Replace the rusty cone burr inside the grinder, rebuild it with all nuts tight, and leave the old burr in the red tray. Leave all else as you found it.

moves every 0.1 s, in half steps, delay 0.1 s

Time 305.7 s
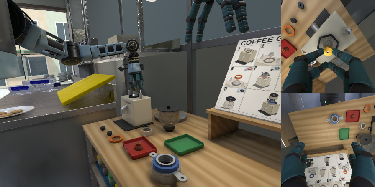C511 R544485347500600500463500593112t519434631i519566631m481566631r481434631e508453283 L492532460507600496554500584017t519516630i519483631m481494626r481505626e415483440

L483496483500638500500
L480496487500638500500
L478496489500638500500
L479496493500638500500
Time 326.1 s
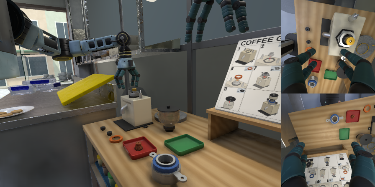C511 R543484347500600500463500593112t519434631i519566631m481566631r481434631e508453283 L479528440501600502577498564060t518538631i519462631m481462631r481538631e402479443

L453608388496480501500
L456616394496482501500
L460622403498482500500
L466624416498482500500
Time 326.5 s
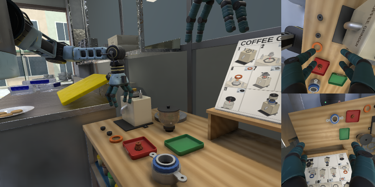C511 R543485347500600500463500593112t519434631i519566631m481566631r481434631e508453283 L472547421500600501569499573060t518538631i519462631m481462631r481538631e399484441

L473610436498484500500
L481586459498486500500
L488556478500490498500
L494528491500494498500
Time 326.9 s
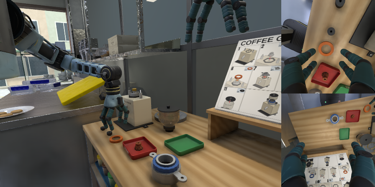C511 R543485347500600500463500593112t519434631i519566631m481566631r481434631e508453283 L468567411500600500561500579060t518538631i519462631m481462631r481538631e400491439

hold
hold
hold
L500518498
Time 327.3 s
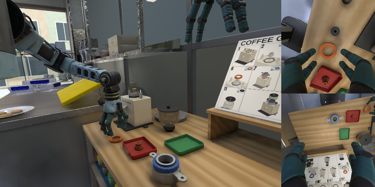C511 R543485347500600500463500593112t519434631i519566631m481566631r481434631e508453283 L468568410500600500560500580060t518538631i519462631m481462631r481538631e400491439

L500538498
L500552498
L500550498
L498534498
